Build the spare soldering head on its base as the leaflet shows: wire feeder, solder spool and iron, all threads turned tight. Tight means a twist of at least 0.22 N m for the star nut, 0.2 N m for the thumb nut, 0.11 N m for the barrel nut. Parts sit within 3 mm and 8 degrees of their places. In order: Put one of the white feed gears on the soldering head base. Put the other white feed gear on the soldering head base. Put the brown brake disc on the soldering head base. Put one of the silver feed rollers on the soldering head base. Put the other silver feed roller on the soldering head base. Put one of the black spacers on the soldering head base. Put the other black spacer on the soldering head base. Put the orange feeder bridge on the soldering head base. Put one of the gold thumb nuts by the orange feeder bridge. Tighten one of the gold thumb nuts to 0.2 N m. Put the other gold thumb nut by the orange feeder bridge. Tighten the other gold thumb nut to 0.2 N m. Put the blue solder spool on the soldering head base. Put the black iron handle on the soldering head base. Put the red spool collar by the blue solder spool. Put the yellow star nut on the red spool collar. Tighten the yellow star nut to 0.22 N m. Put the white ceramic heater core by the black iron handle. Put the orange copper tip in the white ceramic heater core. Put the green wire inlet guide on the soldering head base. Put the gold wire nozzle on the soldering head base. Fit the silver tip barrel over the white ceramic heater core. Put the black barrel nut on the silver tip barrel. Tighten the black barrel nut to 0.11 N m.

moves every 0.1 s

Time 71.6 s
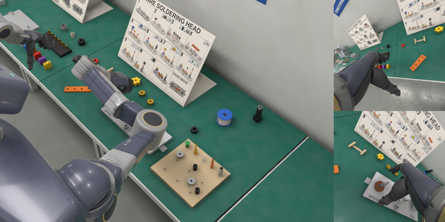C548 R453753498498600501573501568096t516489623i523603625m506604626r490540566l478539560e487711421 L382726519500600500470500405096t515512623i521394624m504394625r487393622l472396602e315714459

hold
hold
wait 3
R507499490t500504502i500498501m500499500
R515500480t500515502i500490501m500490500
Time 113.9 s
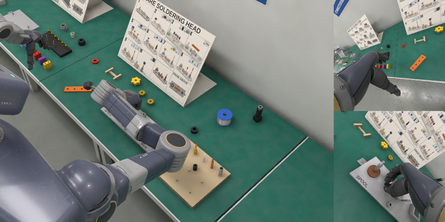C548 R463767487501600499553500585013t516531624i524557625m506560625r490543556l478542551e504719408 L382726519500600500470500405096t515512623i521394624m504394625r487393622l472396602e315714459

Rt500497500m500505501r500498506l501498505
Ri500506501r500499504l500498503
Rr500498506l501498505
Rm500501500l500499504
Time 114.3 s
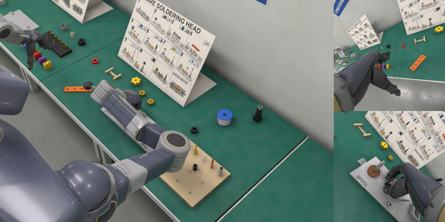C548 R463767487501600499553500585022t516528624i524565625m506565625r490542561l478540555e504719408 L382726519500600500470500405096t515512623i521394624m504394625r487393622l472396602e315714459

R501499499t499500500r500498503
R501498499r500500502
R500489499l501500501
R500479498
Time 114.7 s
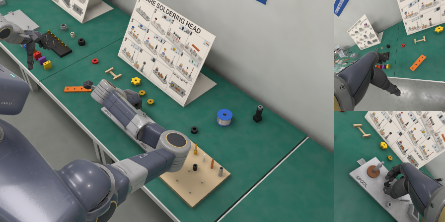C548 R463765487501600499553500585023t515528624i524565626m506566625r490540565l478539559e504718408 L382726519500600500470500405096t515512623i521394624m504394625r487393622l472396602e315714459

R502473497r500500501
R506472494500499500500
R515478483500496500500e518491486
R527485472500494500500e529496471
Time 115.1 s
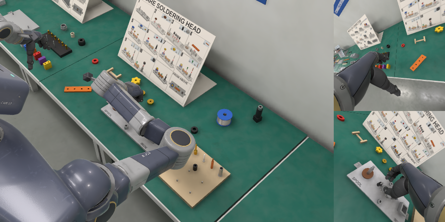C548 R466754484501600499551500586023t515528624i524565626m506566625r490540566l479539559e508714406 L382726520500600500470500405096t515512623i521394624m504394625r487393622l472396602e315714459

R537492462500493501500e534502457
R542496457500492501500e535505445
R544498454500491500500e530506438
R544499453500490500500e524506432
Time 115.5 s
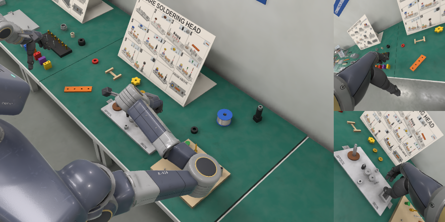C548 R484751466500600500540500592023t515528624i524565626m506566625r490540566l479539559e524716382 L382726519500600500470500405096t515512623i521394624m504394625r487393622l472396602e315714459

R545499452499490500500e517505428
R546499452499490500500e509504425
R546499453500491501500e500503428
R545500454500491501500e493502431
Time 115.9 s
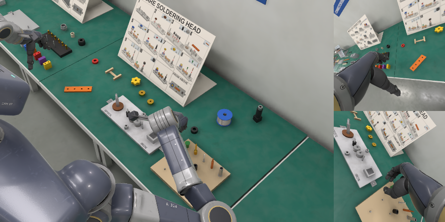C548 R505751445500600500525500597023t515528624i524565626m506566625r490540566l479539559e528718349 L382726519500600500470500405096t515512623i521394624m504394625r487393622l472396602e315714459

R542504457500491500500
R538509461499492500500
R528515471499494500500
R517519482500496500500
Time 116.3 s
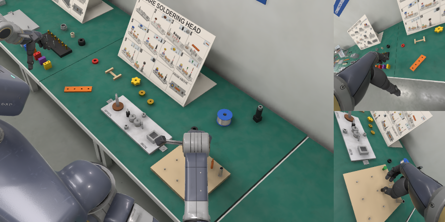C548 R521755429499600500514500599023t515528624i524565626m506566625r490540566l479539559e522721327 L382726519500600500470500405096t515512623i521394624m504394625r487393622l472396602e315714459

R508513492
R502504497
hold
hold
hold
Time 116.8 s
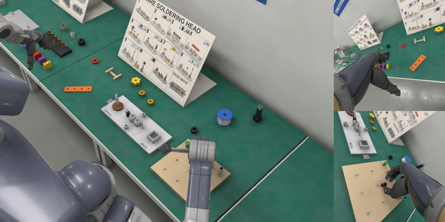C548 R523759427499600500512500599023t515528624i524565626m506566625r490540566l479539559e520723325 L382726519500600500470500405096t515512623i521394624m504394625r487393622l472396602e315714459

hold
hold
R499500500
hold
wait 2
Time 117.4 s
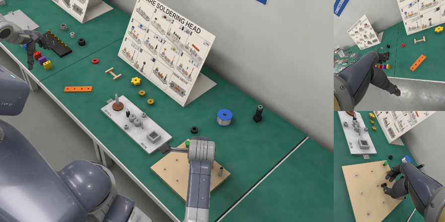C548 R523759428500600500512500599023t515528624i524565626m506566625r490540566l479539559e520723325 L382726519500600500470500405096t515512623i521394624m504394625r487393622l472396602e315714459

R500506499
R500512498500500499500
R500513498e497504498
R499512499
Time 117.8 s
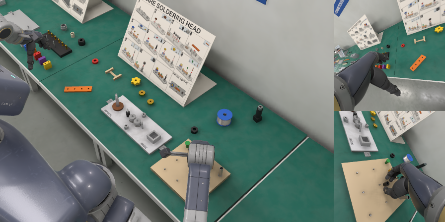C548 R523764427500600500512500599023t515528624i524565626m506566625r490540566l479539559e519724324 L382726519500600500470500405096t515512623i521394624m504394625r487393622l472396602e315714459

R499507499
hold
R500500499
hold
Rt500504500i499495500m500496500
Rt500505500i499494500m500495500
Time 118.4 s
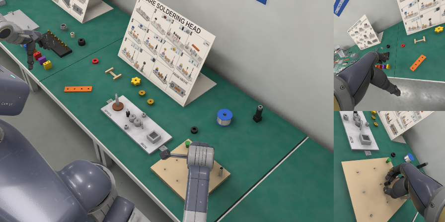C548 R523765427500600500512500599022t515528624i524565626m506565625r490540566l479539559e518725324 L382726519500600500470500405096t515512623i521394624m504394625r487393622l472396602e315714459

Ri500494500m500495500
Rt500504500i500494500m500495500
Rt500504500i500494500m500495500
Rt500504500i500494500m500495500
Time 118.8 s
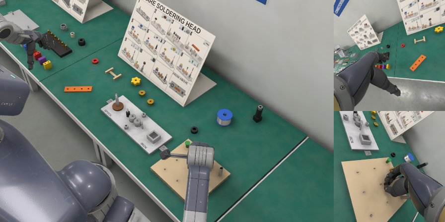C548 R523765427500600500512500599010t515533624i524557626m506559626r490540566l479539559e518725324 L382726519500600500470500405096t515512623i521394624m504394625r487393622l472396602e315714459

Rt500499500i500495500m500499500
Rt501506498i499497498m500498498r500500499
Rt501512496i499496497m500495497r500500497l500500498
Rt502515495i499496497
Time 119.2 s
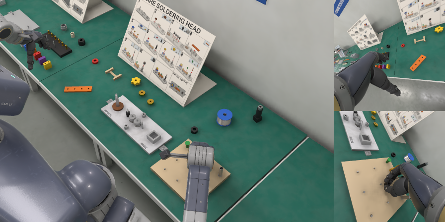C548 R523765427500600500512500599007t515534624i524554625m506558625r490540565l479539559e518725324 L382726519500600500470500405096t515512623i521394624m504394625r487393622l472396602e315714459

Rt501510497i499496499r500500497l501500497
Rr500500497
Rr500500497l501500498
Rt500509497i499495498r500500497l500500498
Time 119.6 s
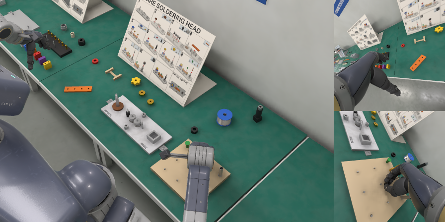C548 R523765427500600500512500599006t515535624i524555626m507558625r490540561l480539556e518725324 L382726519500600500470500405096t515512623i521394624m504394625r487393622l472396602e315714459

Rt500510497r500500497l500500498
R499498499l500500498
R499493500m499494497r500501497l500501498
R499487500500501500500t501511497l500501498
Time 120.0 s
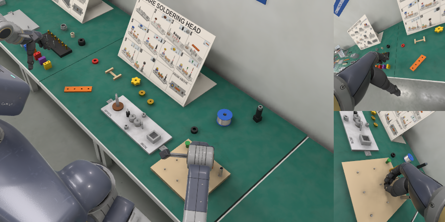C548 R523764427500600500512500599006t515535624i524554625m506558625r491540559l479539553e519725324 L382726519500600500470500405096t515512623i521394624m504394625r487393622l472396602e315714459

R496483503500502500500
R492481507500504500500i498495498r499501499l500501499
R485482514500507500500t501511496l500501499
R478484521500510500500t501512496r499501499e514493529
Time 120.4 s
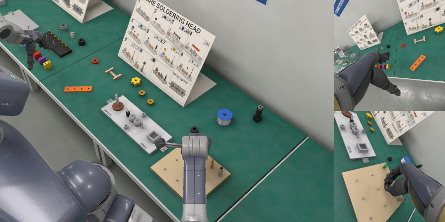C548 R519756431500600500519500598006t515535624i524555625m506558625r490541557l479541552e522722329 L382726519500600500470500405096t515512623i521394624m504394625r487393622l472396602e315714459

R471488528500514500500i499494498r500501499l500501499e516493541
R465492533500517500500t501513496m500493497r500502499e514497555
R461495538500519500500e510497569
R458496540500521500500e503496578
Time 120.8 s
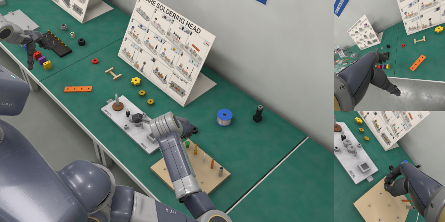C548 R504752445500600499542501591005t515536624i524554625m506558625r490543556l478542551e528720353 L382726519500600500470500405096t515512623i521394624m504394625r487393622l472396602e315714459

R458497540501521500500e492496581
R458497540501521500500e482496580
R460498538500520500500e474495574
R463501534500517500500e469496563
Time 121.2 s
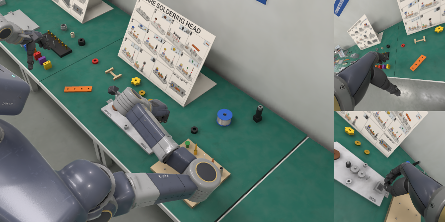C548 R486751463500600499569501573005t515536624i524555625m506558625r490543556l478542551e520718388 L382726519500600500470500405096t515512623i521394624m504394625r487393622l472396602e315714459

R471504526501513499500e472498545
R480506517501509500500e479500528
R491504507
R498502500500501500500
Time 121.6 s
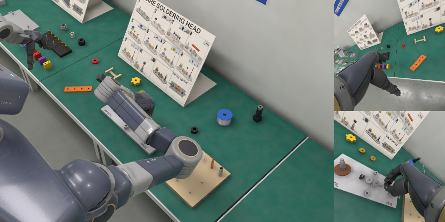C548 R477753472500600500579500562005t515536624i524554625m506558625r490543556l478542551e511717401 L382726520500600500470500404096t515512623i521394624m504394625r487393622l472396602e315714459

hold
hold
hold
R500501499501500500500
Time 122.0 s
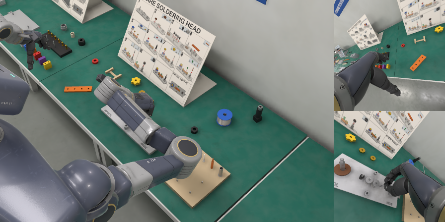C548 R477754472500600500579500561005t515536624i524554625m506558625r490543556l478542551e511717402 L382726519500600500470500405096t515512623i521394624m504394625r487393622l472396602e315714459

R500502498502500500500
R500503498
R501504498
R501505499t500512496
